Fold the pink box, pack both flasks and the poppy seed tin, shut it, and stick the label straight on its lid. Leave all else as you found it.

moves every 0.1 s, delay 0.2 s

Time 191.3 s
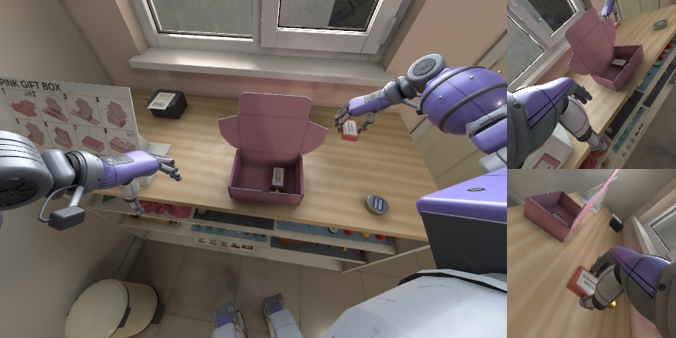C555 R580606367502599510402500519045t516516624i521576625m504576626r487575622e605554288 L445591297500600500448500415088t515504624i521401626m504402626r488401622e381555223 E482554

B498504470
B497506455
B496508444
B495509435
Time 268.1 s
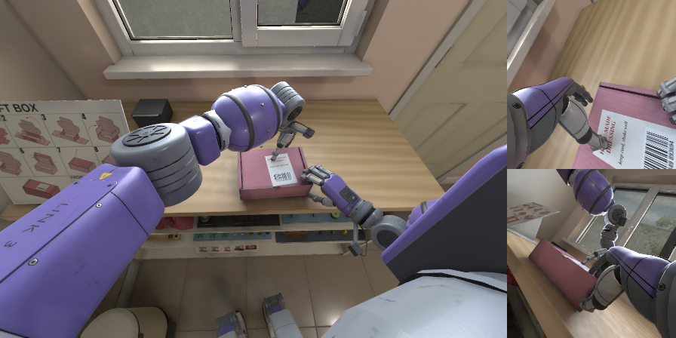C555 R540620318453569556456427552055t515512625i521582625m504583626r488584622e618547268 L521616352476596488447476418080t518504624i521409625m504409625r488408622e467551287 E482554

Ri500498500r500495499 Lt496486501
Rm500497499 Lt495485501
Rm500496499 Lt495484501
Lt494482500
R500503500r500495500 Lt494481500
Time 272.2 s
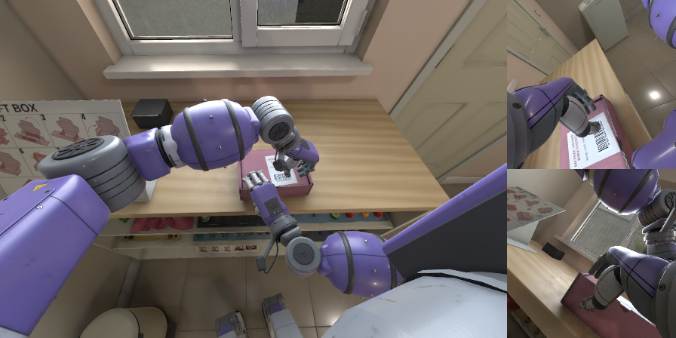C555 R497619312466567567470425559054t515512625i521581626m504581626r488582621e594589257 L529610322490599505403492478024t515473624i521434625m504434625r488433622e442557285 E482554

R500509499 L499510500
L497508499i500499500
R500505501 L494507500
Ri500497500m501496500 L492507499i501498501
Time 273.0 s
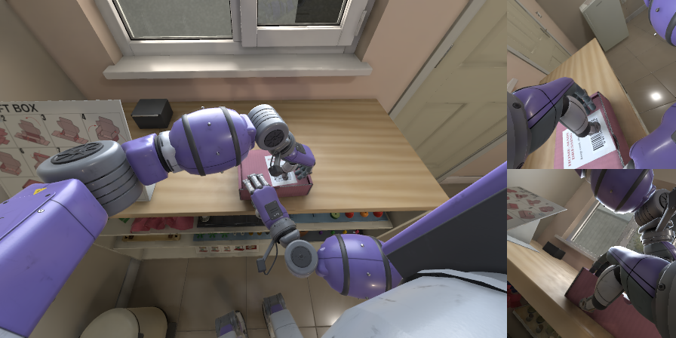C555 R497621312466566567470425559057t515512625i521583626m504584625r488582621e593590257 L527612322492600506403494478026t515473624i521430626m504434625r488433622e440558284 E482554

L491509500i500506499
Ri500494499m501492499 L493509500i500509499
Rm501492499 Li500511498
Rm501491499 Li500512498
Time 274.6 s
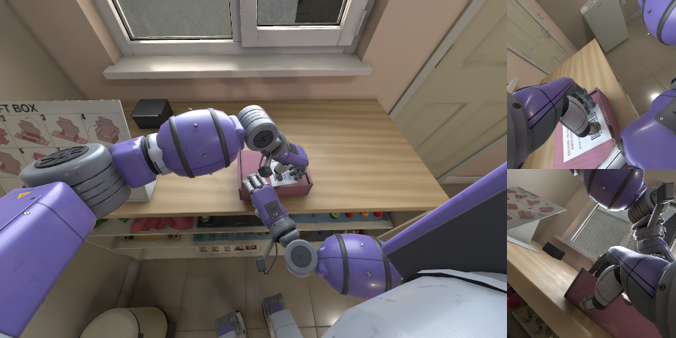C555 R496621313466565568470424558055t515512625i521581625m504583626r488582621e593590257 L523612322494600506403495478030t515473624i522423627m504434625r488433622e435558283 E482554

Li499528492
Rm500489498 Li498530492
R501503499t500494500i500501500m500495499r500506500 L493508501i498530491
R501497498t500491499i500507500m500500499r500510500 L498507502i498531490
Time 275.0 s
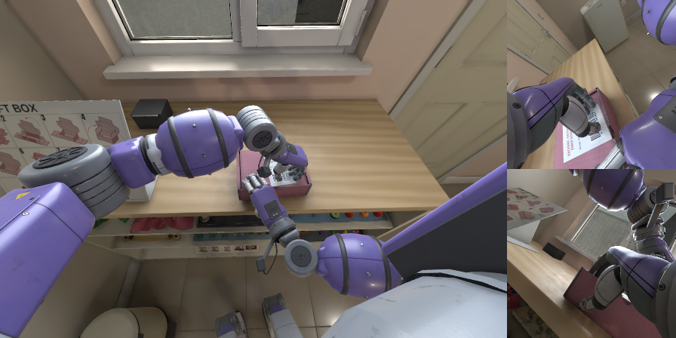C555 R496621313466565568470424558054t515512625i521581626m504582626r488582621e593590257 L523612322494600506403495478029t515473624i522425627m504434625r488433622e435558283 E482554

R504493495i500509500m500502499e506494502 L500501502i499526490
R507491492499500500500i500508500m500505500 L502491501i500508497
R510494488t500498500m500508500 L501489501500496499500i500485506m500498501
R513498486m500507501 L496494500500490496500i501480508
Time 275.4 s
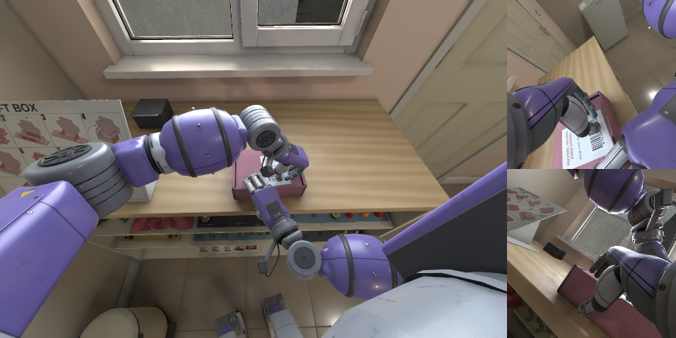C555 R498618310466567566470425559068t515504624i521589626m504584625r488591621e596588257 L523611322491599505403492478014t515473624i520455617m504434625r488433622e438557283 E482554

R513500485 L492501500500488494500i500484505
R513500485m500502500 L493507500501489495500i500492502
R513500486 L496511500501493497500
R514500486 L498514499500497499500
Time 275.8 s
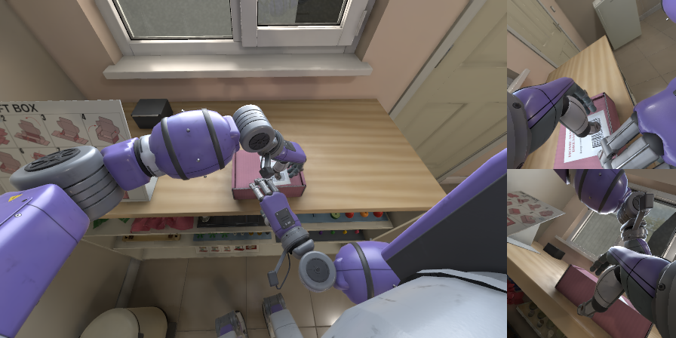C555 R504617304466567566470426559073t515503624i521591626m504591626r488592621e601583254 L521611322497600505407499463024t515473624i521435625m504433625r488433622e433560281 E482554

R511500489 L500512499
hold
hold
R500501501 Lt501499501i501498501
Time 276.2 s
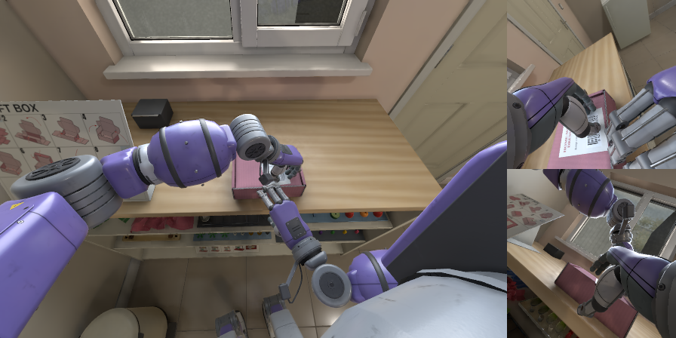C555 R508617300466567566470426559073t515503624i521591626m504591625r488592621e604580253 L521613322498600505408501460024t514474624i520435625m504434625r488433622e432562281 E482554

hold
L499504499
L499495500
L499490507t502499500
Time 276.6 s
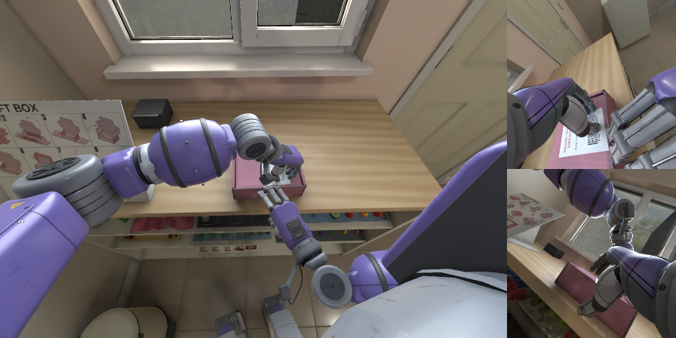C555 R508617300466567566470426560073t515503624i521591626m504591625r488592621e604580253 L521612322498600505408500460024t514473625i521434625m504433625r488433622e432561281 E482554

L499490519t501500500e504489506
L498498523
L498504521t499501500i500501500
L499509512
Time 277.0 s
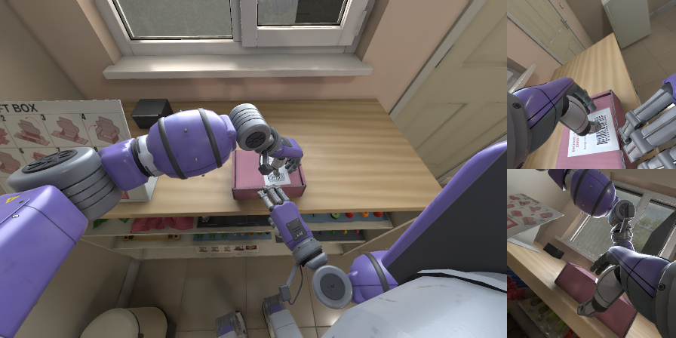C555 R508617299466567566470426560073t515503624i521591626m504591625r488592621e604580253 L520609328498600505408500460024t516472625i521433626m504433625r488433622e434558282 E482554

L500513505
L500512501
L499509499500500500500
Lt500499500i500498500
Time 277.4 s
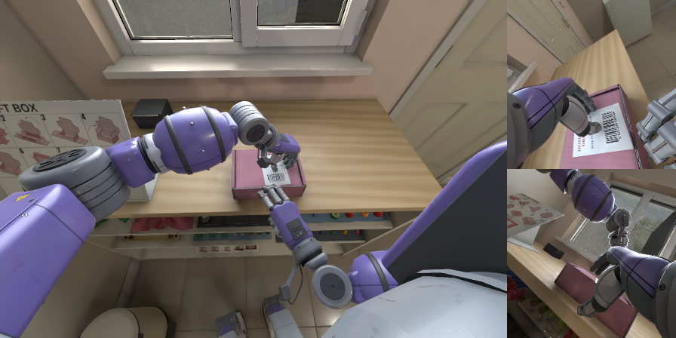C555 R508617300466567566470426559073t515503624i521591626m504591625r488592621e604580253 L520612332498600505408500460025t515474625i521435626m504433625r488433622e436559283 E482554

hold
Lt500498500
L499504500
L499495501t501498499i499498500
L499490507m500501500
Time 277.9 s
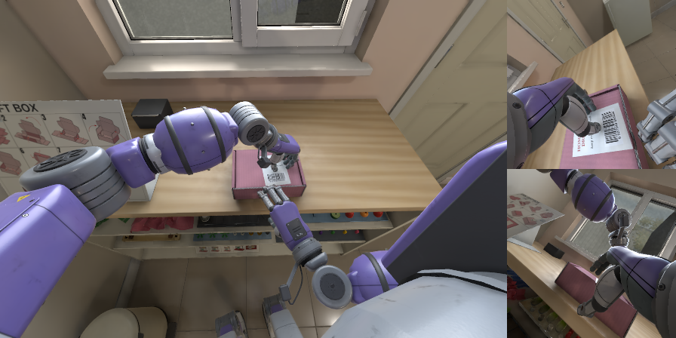C555 R508617300466567566470426560073t515503624i521591626m504591625r488592621e604580253 L520612331498600505408500461025t515473625i521434625m504433625r488433622e436559283 E482554

L499491518
L498499522t500501500i500501500
L498504519t500501501i501501500
L499509512
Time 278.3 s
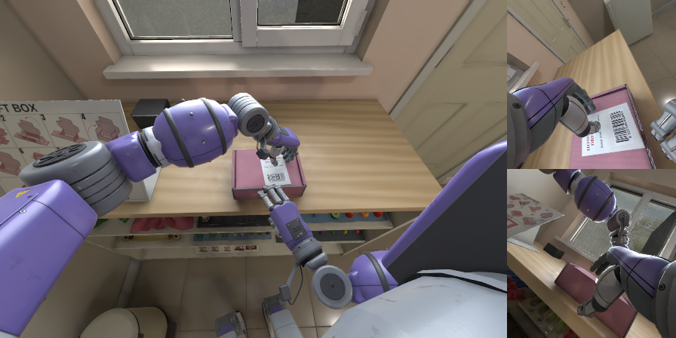C555 R508617300466567566470426560073t515503624i521591626m504591625r488592621e604580253 L519609337498600505408500461024t515472624i520432625m504434625r488433622e438557284 E482554

L500512505
L500510500
Lm500499500
hold
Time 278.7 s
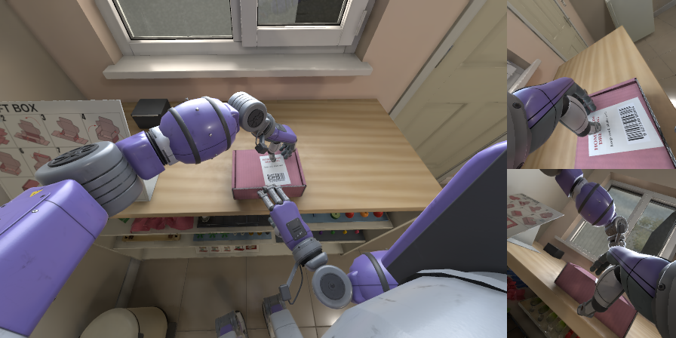C555 R508617300466567566470426559073t515503624i521591626m504591625r488592621e604580253 L519612341498600505408500461025t515473625i521433625m504434625r488433622e441558284 E482554

hold
hold
R506495501500502500500 L499493500t501506500i500494500m500494500r500494500
R511490500500503500500 L497479499t501513500i499487500m500487500r500489500e491487503
R513488499500504500500 L484471495500498499500t500517500i499483500m500483500r500488500
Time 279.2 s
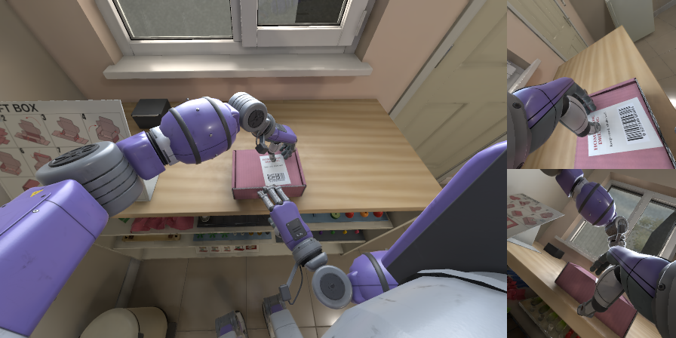C555 R509616299467567567470426560073t515503624i521591626m504591625r488592621e605580253 L519611340498600504408499461027t515474625i521432625m504432625r488432622e440558284 E482554

R513489498500504500500 L468477488499497499500t500517500i500483500m500483500r500486500
R512489499500504500500 L456484484499496499500t500513500i500488500m500488500r500486500
R513489499500504500500 L451488483498495499500m500493500
R513489499500504500500 L451490483498495499500e454494479
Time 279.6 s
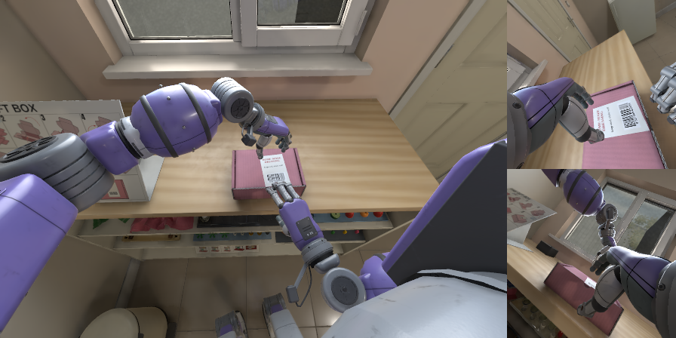C555 R515611299470567568474426562073t515503624i521591626m504591625r488592621e608575252 L507601336499600504410501457067t515494625i521412625m504412625r488414622e426553281 E482554

R513488499500504500500 L451490482498495500500
R513488499500504500500 L450490482498496500500
R513489499500504500500 L449490482498495499500
R513490499500504500500 L450490482498495499500
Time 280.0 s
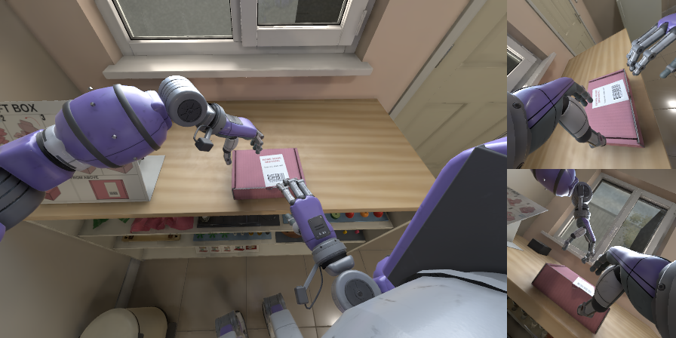C555 R521606299474567570477426563073t515503624i521591626m504591625r488592621e611571253 L486596328499600502413501450073t515497625i521410625m504409625r488409622e406551270 E482554

R513491500501504500500 L453490483498496500500
R507494500 L471494490498498500500
L490499497499499500500
hold
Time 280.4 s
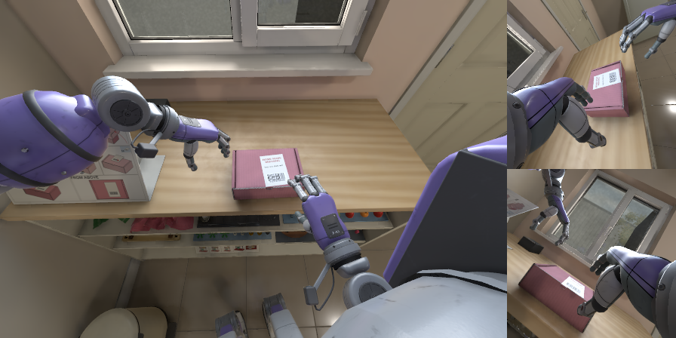C555 R525602299478567571480426564073t515503624i521591626m504591625r488592621e614567253 L469592322500600501416501445073t515497625i521410625m504409625r488409622e395549260 E482554

hold
hold
hold
hold
L500500499
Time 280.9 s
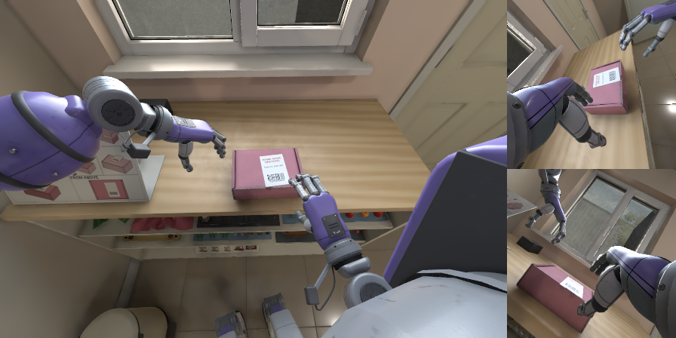C555 R525602299478567571481425564073t515503624i521591626m504591625r488592621e614567253 L468592321500600500416500445073t515497625i521410625m504409625r488409622e394549258 E482554

hold
hold
hold
hold
hold
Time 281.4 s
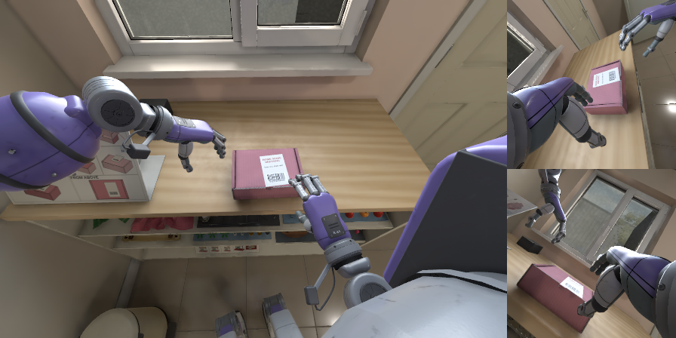C555 R525602299478567571481425564073t515503624i521591626m504591625r488592621e614567253 L468592321500600500416500445073t515497625i521410625m504409625r488409622e394549258 E482554

hold
hold
hold
hold
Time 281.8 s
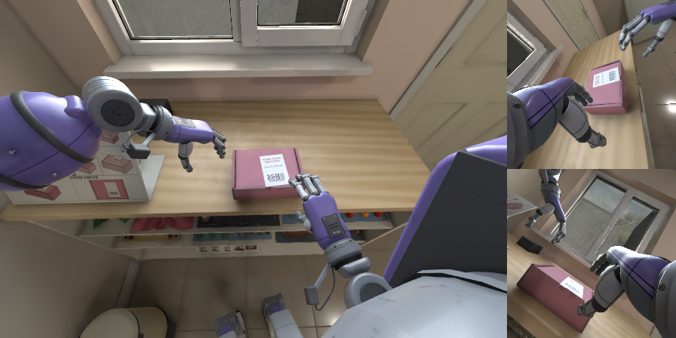C555 R525602299478567571481425564073t515503624i521591626m504591625r488592621e614567253 L468592321500600500416500445073t515497625i521410625m504409625r488409622e394549258 E482554

hold
hold
hold
hold
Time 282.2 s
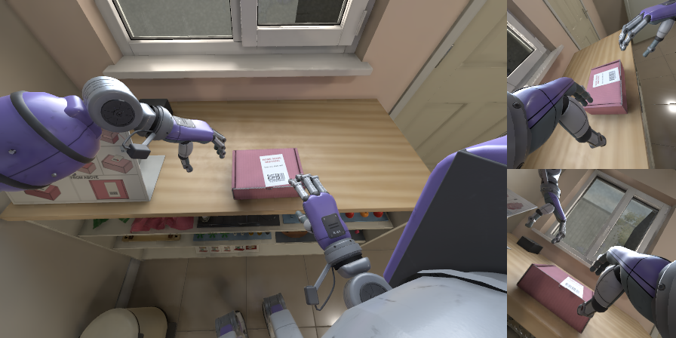C555 R525602299478567571481425564073t515503624i521591626m504591625r488592621e614567253 L468592321500600500416500445073t515497625i521410625m504409625r488409622e394549258 E482554

done
